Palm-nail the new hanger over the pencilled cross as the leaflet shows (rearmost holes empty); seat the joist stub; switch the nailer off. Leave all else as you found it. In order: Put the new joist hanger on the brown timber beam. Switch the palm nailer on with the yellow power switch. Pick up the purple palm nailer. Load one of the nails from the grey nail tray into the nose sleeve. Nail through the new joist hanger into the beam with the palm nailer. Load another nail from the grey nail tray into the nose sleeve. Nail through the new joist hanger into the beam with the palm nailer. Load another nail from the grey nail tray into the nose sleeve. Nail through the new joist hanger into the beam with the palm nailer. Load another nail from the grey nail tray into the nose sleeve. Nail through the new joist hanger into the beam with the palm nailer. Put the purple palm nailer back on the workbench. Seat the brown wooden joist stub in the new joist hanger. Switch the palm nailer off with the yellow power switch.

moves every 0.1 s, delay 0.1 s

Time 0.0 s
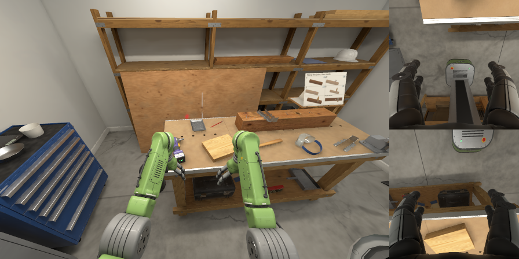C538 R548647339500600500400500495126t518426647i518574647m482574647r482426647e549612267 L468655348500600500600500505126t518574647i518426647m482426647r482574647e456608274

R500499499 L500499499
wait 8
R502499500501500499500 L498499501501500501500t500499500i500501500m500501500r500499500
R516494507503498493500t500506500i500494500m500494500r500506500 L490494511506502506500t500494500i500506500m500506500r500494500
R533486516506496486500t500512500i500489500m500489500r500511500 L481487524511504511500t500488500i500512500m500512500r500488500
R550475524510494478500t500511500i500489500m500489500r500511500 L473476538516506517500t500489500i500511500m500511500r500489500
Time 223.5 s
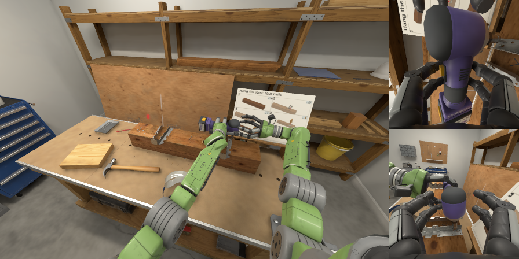C538 R564604393410506543542490590076t518454646i518546646m482546647r482455647e581600298 L540613404528531591501595468045t518538646i518477645m482476645r482532646e480609282

Rt501500500
hold
hold
R493498499
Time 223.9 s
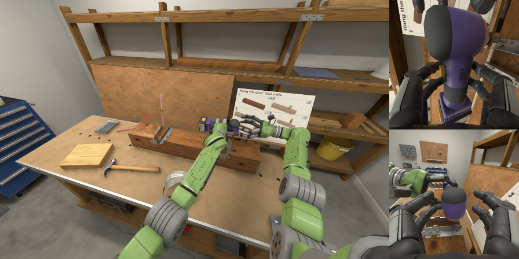C538 R564604393410506543542490590076t519454646i518546646m482546647r482454647e581600298 L540613404528531591501595468045t518538646i518477645m482476645r482532646e480609282

R487499502 L499495496
R482499504 L499494495
R481499505t500503499i500497498m500498499r500503499
R483498504t500508493i500491491m500492492r500508492
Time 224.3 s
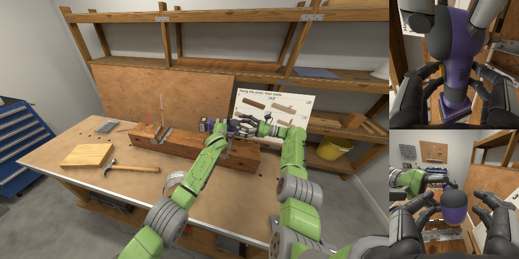C538 R559605395410506543542490590076t519454646i518546646m482546647r482454647e579601299 L540613403528531591501595468045t518538646i518477645m482476645r482532646e480609282

R487498503t500511489i500487485m500488486r500512486
R492498501t500512486i500488487m500488486r500512486
R495498499t500509491i500490493m500499499r500498502
Ri500491497m500503505
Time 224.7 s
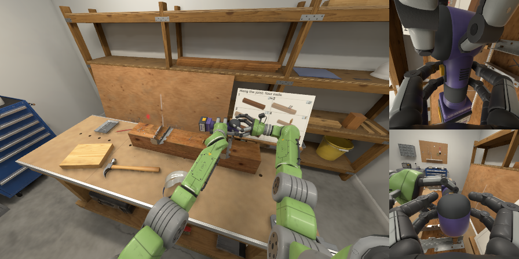C538 R554605397410506543542490590049t519466635i518532633m482537635r482462635e577601300 L540613403528531591501595468045t518538646i518477645m482476645r482532646e481609282

Rt500502499i500496499m500502506
Rt500503500i500496500
Rt500505500
Rt500498502i500494498m500491498r500509498
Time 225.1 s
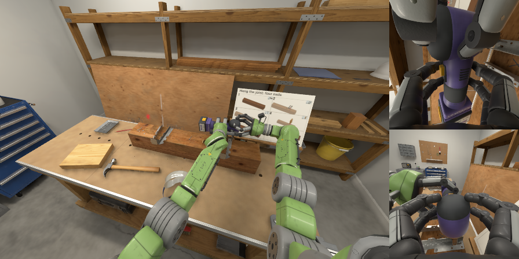C538 R554605397410506543542490590037t519472631i518525631m482540640r482459641e577602300 L540613403528531591501595468045t518538646i518477645m482476645r482532646e480609282

Rt500504499i500485492m500477492r500524493 L499495497
Rt500511495i500477486m500466486r500536486
Rt500514494i500479487m500465485r500538485
Rt499507497i500484491m500469488r500536487
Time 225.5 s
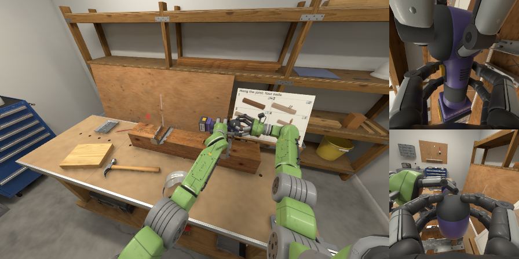C538 R554605398410506543542490590023t519478630i518516627m482534638r482462640e577601300 L540613403528531591500595468045t518538646i518477645m482476645r482532646e480609282

Rt499500501i500489495m500473491r500533489
R499499496500500500500
Rt500502500i500488493m500470488r500537486
Ri500491495m500468487r500538486
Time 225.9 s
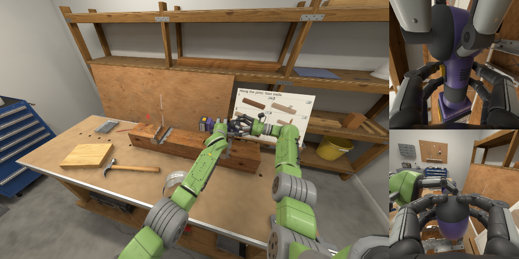C538 R554604398410506543542490590013t518483628i518511625m482533638r482461640e577601300 L540613403528530591500595468045t518538646i518478645m482476645r482532646e480609282

Ri500493496m500469488
Rt500501500m500470488r500536487
R500500496i500495497m500471489r500535488 L499495497
R501501496t500500501m500472490r500534489 L500496497
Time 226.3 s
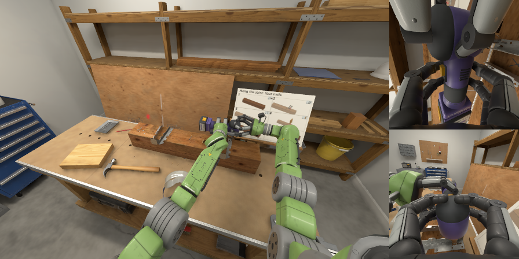C538 R554605397410507543542490590009t518483628i518508624m482534638r482461640e577601300 L540613403528530591500595468045t518538646i518478645m482476645r482532646e480609282

Rt500499501i500496498m500473490r500533489 L500496497
Rm500473491
Rt500499501i500497498m500474491r500532490 Li499532486m499534484r499455479
Rt500499501
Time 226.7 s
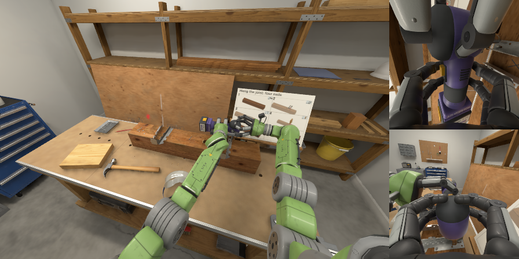C538 R555605397410506543542490590009t518483629i518508624m482534638r482461640e577601300 L541613403528530591500595468045t518538646i518478645m482476645r482532646e481609282

Rm500475491r500531490
hold
Ri500497499
R500500497 L499495497
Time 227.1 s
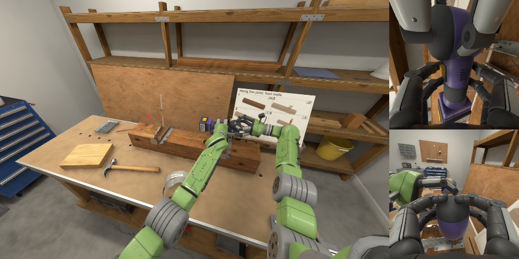C538 R555605397410506543542490590010t519483629i518508624m482534638r482461640e577601300 L541613403528530591500595468045t518538646i518478645m482476645r482532646e481609282

hold
hold
R499502496 L499496497
R499512497 L499503497
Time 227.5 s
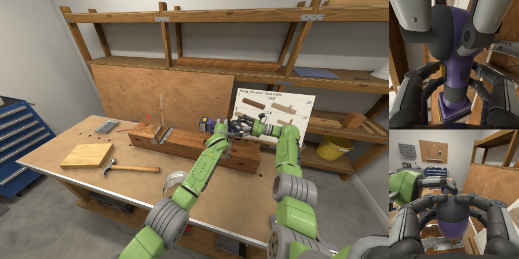C538 R555605397410506543542490590010t519483629i518508624m482534638r482461640e577601300 L541614403528530591500595468045t518538646i518478645m482476645r482532646e481609282

R500523498 L498509497499500498500t501469491i499531486m499534484r499455479
R500524499 L498506498i500533484m500535483r500455481
R500526499 Lt501470491m500537482r500458483
R502526502 L502502501
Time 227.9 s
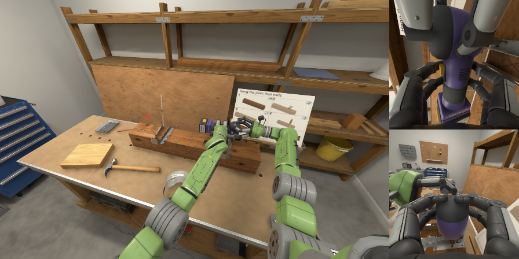C538 R555608399410505543542489590009t519483629i518508624m482532638r482460640e579602303 L541616404528530591500595469045t518538646i518477645m482475645r482531645e482610283

R505525504m500477492 L505502503
R506524504 L507501503
R506525501 L506501501
R504525500 L505501500
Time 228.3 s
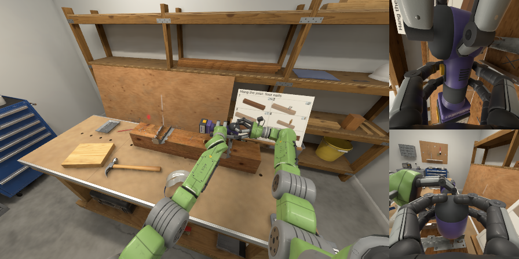C538 R556609400410505543542490590009t519482629i518507624m482532638r482459640e580602305 L541618405528531591499595468045t518538646i518478645m482475645r482531645e482610285

R503525499 L504501499
hold
hold
hold
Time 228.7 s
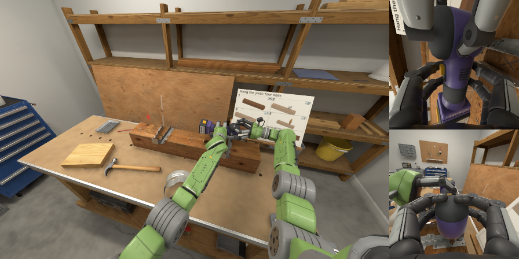C538 R556610400410505543542490590009t519482629i518507624m482532638r482459640e580602305 L541619405528531591500595468045t518538646i518478645m482475645r482531645e482611285

hold
hold
L503496499
R502519499
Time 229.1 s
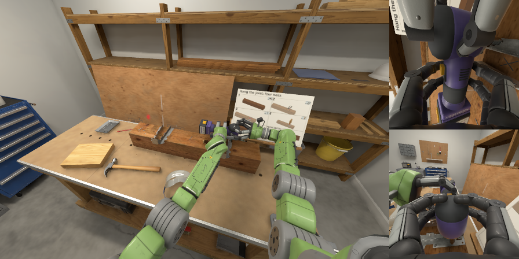C538 R556611400410505543542490590009t519482629i518507624m482532638r482459640e579602304 L541619405528531591499595468045t518538646i518478645m482475645r482531645e482611284

hold
R502519499499500499500 L503496499499500498500
R503520500498500499500 L503496499498500499500
R503521500498501500500 L503497499
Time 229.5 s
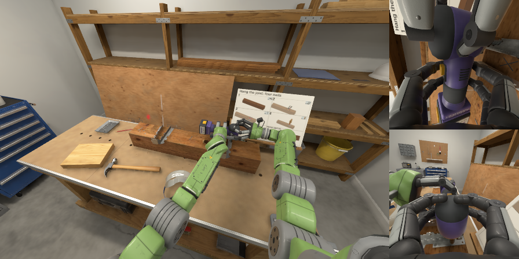C538 R556611400410506543542490590009t519482629i518507624m482532638r482459640e579602304 L541619405527531591499595468045t518538646i518478645m482475645r482531645e482611284

R503522500498501500500 L504498500498500499500m500535483r500456482
R503523500498500500500 L503499500497500499500
R503524501498500500500 L503499500
R503525501498500500500 L503500500498500499500
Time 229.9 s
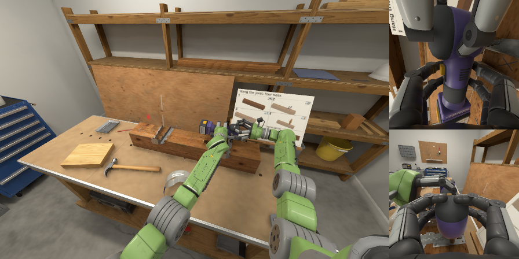C538 R556612401410505542542492590009t519482629i518507624m482532638r482459640e580601306 L542620405527533590498594466045t518538646i518478645m482475645r482531645e483609286

R503525500498501500500e501510500 L504500500497500499500
R503526499498501500500e500514498 L504501500e501497501
R503526499 L503501499
R502527499 L503502499499501499500
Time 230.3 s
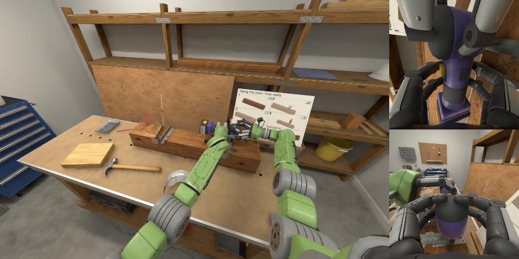C538 R557612402410505543542495590009t519482629i518507624m482532638r482459640e580601307 L542620406526535590498593464045t518538646i518478645m482475645r482531645e484608287

R503527499 L503502499
R503528499 L503502499
R502528499 L503503499
R502529499 L503503499
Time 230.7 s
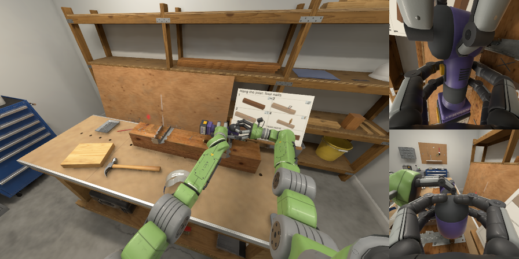C538 R557613402410505543542495590009t519482629i518507624m482532638r482459640e581601307 L542621406527535590497593464045t518538646i518477645m482475645r482531645e484608287

R502529499 L503503499
R503530499 L503503499
R503530499 L503504499
R503530499 L503504499
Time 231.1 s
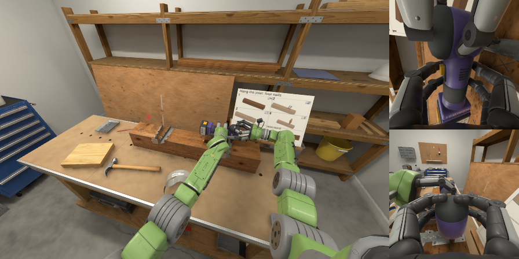C538 R557614402410505543542494590009t519482629i518507624m482532639r482459640e581602307 L542622406527535590497593464045t518538646i518477645m482475645r482531645e484608287

R502531499 L503504499
L504504499
R503530499
hold
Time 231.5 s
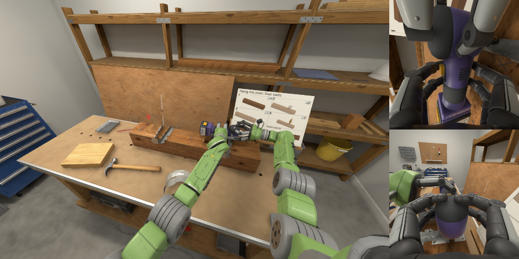C538 R557615402410505543542494590009t519482629i518507624m482532639r482459640e581602308 L542623406526535590497593464045t518538646i518477645m482475645r482531645e484609287

hold
L503501499
R502527498
hold
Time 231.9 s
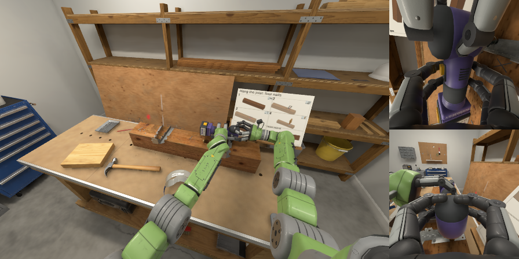C538 R557615402410505542542495590009t519482629i518507624m482532639r482459640e581602308 L542623406526535590497593464045t518538646i518477645m482475645r482531645e484609287

hold
hold
hold
R501514497t500500499 L503494499
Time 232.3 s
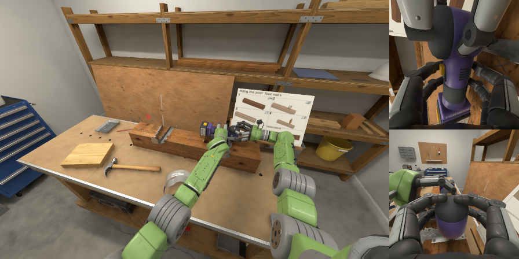C538 R557616402410505543542495590009t519482629i518507624m482532639r482459640e581602307 L542624406526536590497593464045t518538646i518477645m482475645r482531645e484609287

R501502496t500496505i500504505m500482496r500527495 L503488500
R501489496t500485514i500520517m500497504r500511503 L502479500
R500474495t500476517i500534521m500511508r500496506e498500494 L501468498
R497464493t499477511i500537517m500514507r500493505e498497497 L499458495
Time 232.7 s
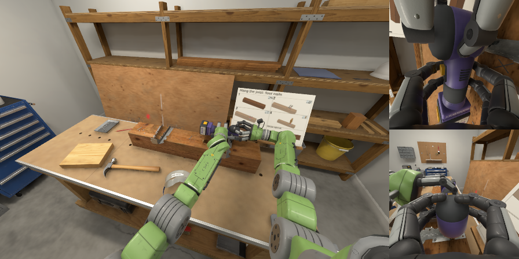C538 R557614400410506543543497590019t519477636i518511630m482533640r482460642e579602303 L542622405526537589496593463044t518538646i518478645m482476645r482532645e483607284

R493459492i500529507m500514504r500492503 L496455494e501488503
R489457493i500512502m500506501r500496501 L490456493
R486457494501501500500t500499499i500502499m500501499 L486456494500501499500
R485455495t500499499i500497499m500499499 L485454496
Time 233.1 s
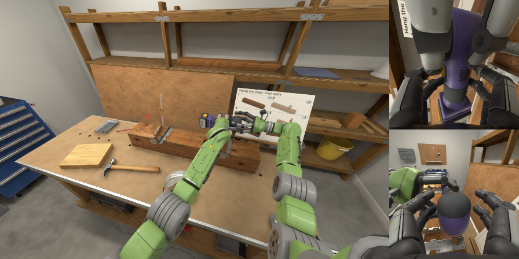C538 R555601398410506543543496590078t518455647i518549647m482548647r482453647e577602301 L541608404527536589497593463044t519538646i518478645m482476645r482532646e482603285

R486457495500501500500 L486455496500501499500
R488459495t500499500i500499500 L488456495
R489461495501501500500 L488459495500501500500
R490465495 L490464495
